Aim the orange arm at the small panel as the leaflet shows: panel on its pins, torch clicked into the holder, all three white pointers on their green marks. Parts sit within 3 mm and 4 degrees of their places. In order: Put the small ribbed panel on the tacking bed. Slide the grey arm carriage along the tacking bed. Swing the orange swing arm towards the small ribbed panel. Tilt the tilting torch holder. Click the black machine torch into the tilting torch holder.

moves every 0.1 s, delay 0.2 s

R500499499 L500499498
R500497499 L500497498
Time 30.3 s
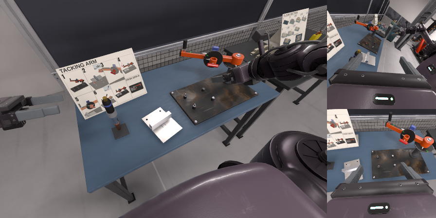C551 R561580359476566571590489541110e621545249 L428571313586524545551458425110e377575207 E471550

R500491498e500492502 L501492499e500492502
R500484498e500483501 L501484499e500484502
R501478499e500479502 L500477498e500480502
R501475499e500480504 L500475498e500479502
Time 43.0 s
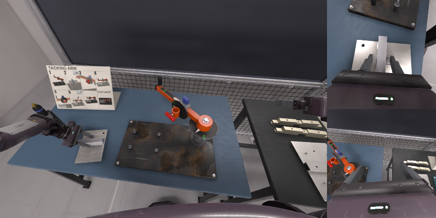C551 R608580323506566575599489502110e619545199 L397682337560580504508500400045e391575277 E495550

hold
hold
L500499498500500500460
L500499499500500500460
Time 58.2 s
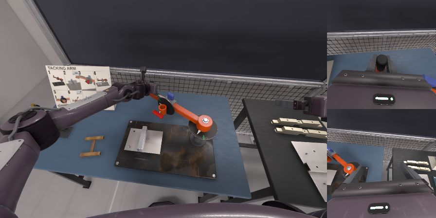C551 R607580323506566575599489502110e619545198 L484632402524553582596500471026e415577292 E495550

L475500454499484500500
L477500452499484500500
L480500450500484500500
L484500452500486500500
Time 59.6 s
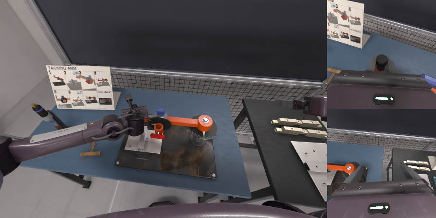C551 R607580323506566575599489502110e619545199 L464632361481553583598500522026e395582277 E495550

L500500498500500500510
hold
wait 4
L500496493500500500506
L502489484
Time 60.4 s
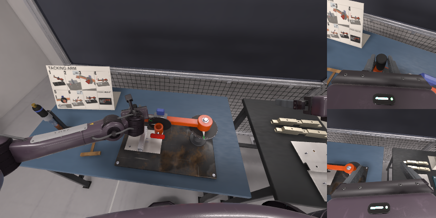C551 R607580323506566575599489502110e619545199 L464632360481553583598500522036e395582277 E495550

L507487472499502500513
L516488461497504499500
L524497456494507499513
L530509457491511500500
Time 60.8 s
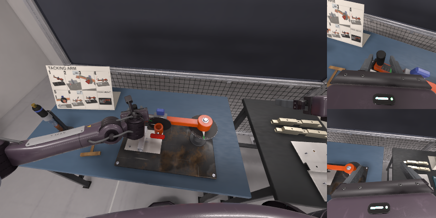C551 R607580323506566575599489502110e619545199 L466628353483554583598500520055e393583275 E495550

L534517460490513500514
L534519461489514499500
L533521466489513499508
L529525475491511499500
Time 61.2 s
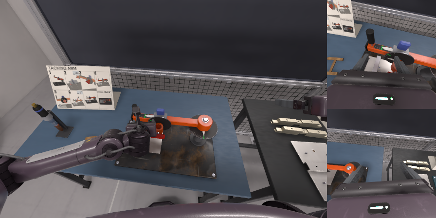C551 R607580323506566575599489502110e619545200 L479631335495564577600501505081e395594268 E495550

L521527491494508499500
L511526507
L504522514499501500497
L501514512
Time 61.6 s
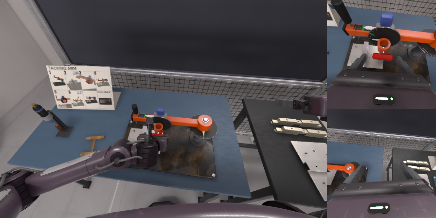C551 R607580323506566575599489501110e619545200 L492642325508574567599500488089e401604264 E495550

L500508505500501500460
L499503501500500499460
L499501500500500499460
L499500499500500500460
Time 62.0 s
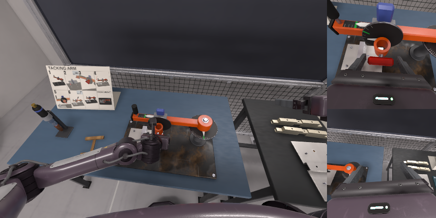C551 R607580323506566575599489502110e619545199 L493649330509574566599500487089e403602267 E495550

L500500499500500500490
L500500499500500500490
L500500499500500500490
hold
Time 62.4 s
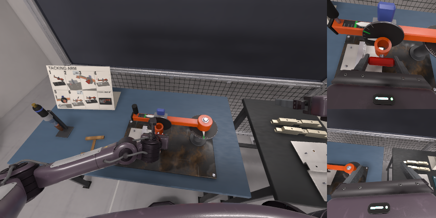C551 R607580323506566575599489502110e619545200 L494650331509574566599500487070e403602268 E495550

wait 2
L499499499501500504500
L499499499501500507500
L498499499502500512500
L498499499502500515500
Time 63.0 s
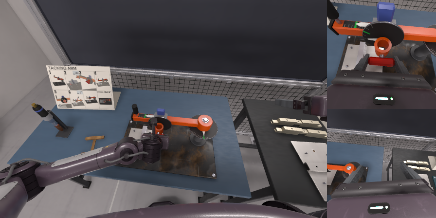C551 R607580323506566575599489502110e619545200 L494650330507574567599502487070e404602268 E495550

L498499499502500516500
L497499499502500516500
L497499499502500516500
L497499499502500515500
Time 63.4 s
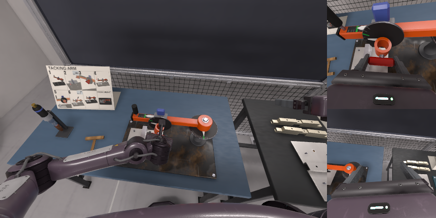C551 R607580323506566575599489502110e619545199 L493650330491572569596524487070e409602273 E495550

L497499499502500515500
L497499499501500513500
L498499498501500509500e510499506
L498499498501500505500
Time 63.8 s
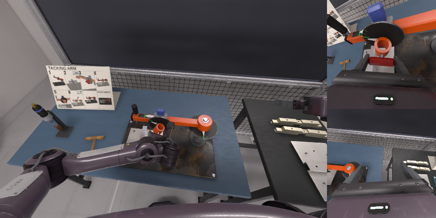C551 R607580323506566575599489501110e619545199 L492649330476566571589544488070e416603277 E495550

L499499498500500502500
hold
hold
hold
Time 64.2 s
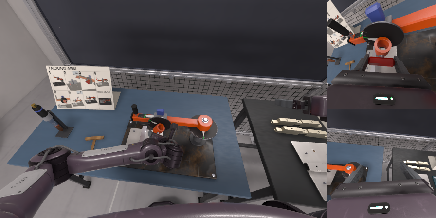C551 R607580323506566575599489502110e619545199 L492649330472564571586550489070e419602278 E495550

hold
L499499498500500500510
L499499499500500500509
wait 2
L499497492500500500507
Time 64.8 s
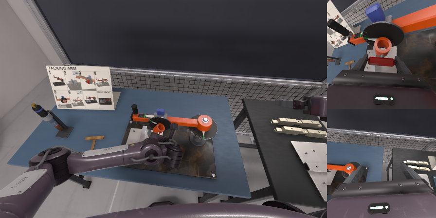C551 R607580323506566575599489502110e619545199 L492649330472564571586550489080e419603278 E495550

L500493482
L498488472501499500520
L492483464502497500500
L478483472503494499511
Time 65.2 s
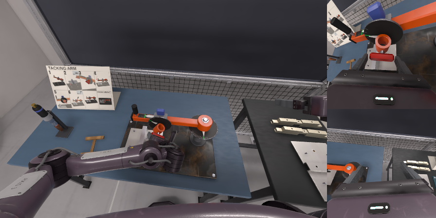C551 R607580323506566575599489502110e619545199 L492647325472564571586550489079e419603277 E495550

L461488493504490497500
L450491509505488496495e465484492
L447492514505488496500e464481491
L448493514505488497500
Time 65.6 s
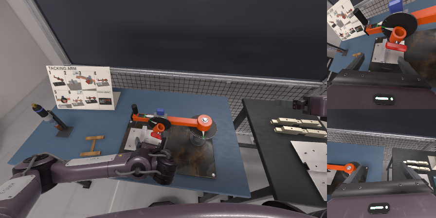C551 R607580324506566575599489502110e618545200 L479641318466562571588548501099e411603274 E495550

L448492513505488497497
L449492512506488497494
L449492512506488496500
L448492513505488496500
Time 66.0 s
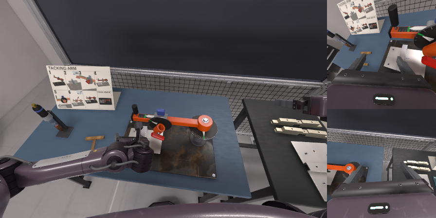C551 R607580323506566575599489502110e619545199 L457638324456559568588542521088e396595268 E495550

L448493513505488497500
L449493513506488497495
L449493513505488496500
L449493513505488496497
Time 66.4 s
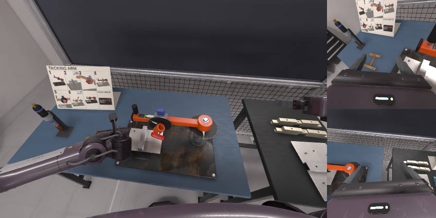C551 R607580323506566575599489502110e619545200 L434635331447556564585534540083e384587259 E495550

L449493512506488497500
L449492512506488497497
L449493512505489497500
L449493512505489497500
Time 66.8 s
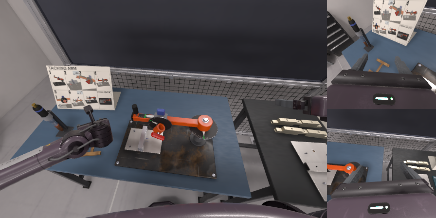C551 R607580323506566575599489502110e619545200 L411632338439554558577525558077e378583250 E495550

L450492512506488496500
L450492513506488496495
L450493512505488497500
L450493512505488497497
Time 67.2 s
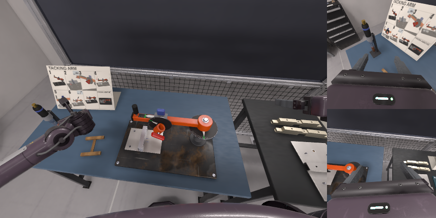C551 R607580323506566575599489502110e619545200 L389629344432554550566516573072e377586241 E495550

L450492512506488497500e509514502
L453493511506489497500e509513506
L457494510505490497500e508509509
L466494509504492498497e505504511
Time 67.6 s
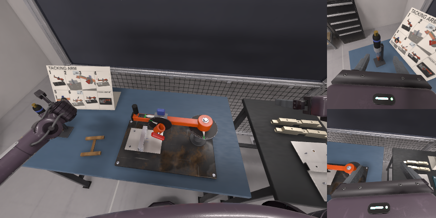C551 R607580323506566575599489502110e619545200 L366626350426554541552506585069e381592240 E495550

L479495506503495498500e503502509
L489496502e502501505
L497498500501499500500
hold
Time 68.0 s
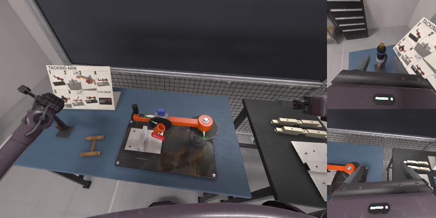C551 R608580323506566575599489502110e619545199 L353624353424555536543500590066e383595243 E495550

hold
L500499499
hold
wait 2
L495503501500500500497
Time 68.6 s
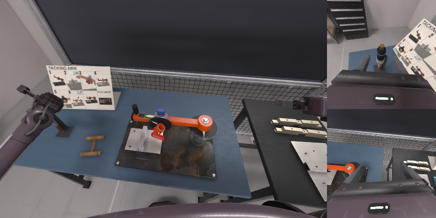C551 R608580323506566575599489502110e619545199 L352624353424554536542500591066e383595243 E495550

L488508504
L484511507
L481513508500501500500
L480513508
L482512506500500500489
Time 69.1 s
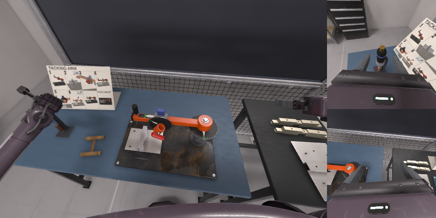C551 R607580323506566575599489502110e619545199 L348628356424554536542500591066e384595246 E495550

L487508504500500500500
L492505503
L496502501
hold
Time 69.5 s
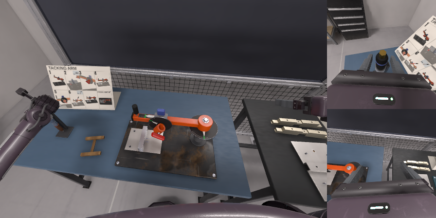C551 R608580323506566575599489502110e619545199 L340633359424555536543500590052e385595249 E495550

hold
L501499498500500500460
L500499498500500500460
L500499499500500500460
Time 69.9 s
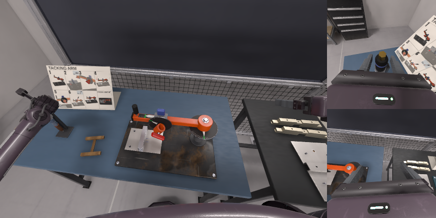C551 R607580323506566575599489502110e619545199 L339634360424554536543500590052e386595250 E495550

hold
L500499499500500500460
L500499498500500500465
hold
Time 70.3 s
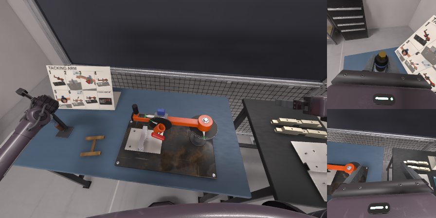C551 R608580323506566575599489502110e619545199 L339634360424555536543500590035e386595250 E495550

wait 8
L499489498
L499478498
L500468499
L501463498
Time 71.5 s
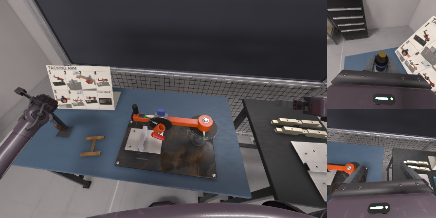C551 R608580323506566575599489502110e619545199 L339631359424555536543500590034e386595249 E495550

L501461498
L501461498
L501456499
L501450500
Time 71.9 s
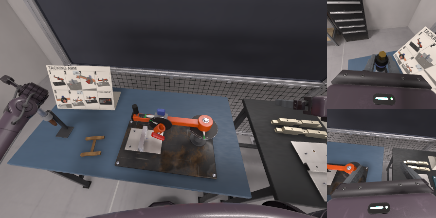C551 R608580323506566575599489502110e619545199 L339616359424555535543501590034e384593249 E495550

L501446500
L503446499
L512449497500503501500
L524457495499507502500
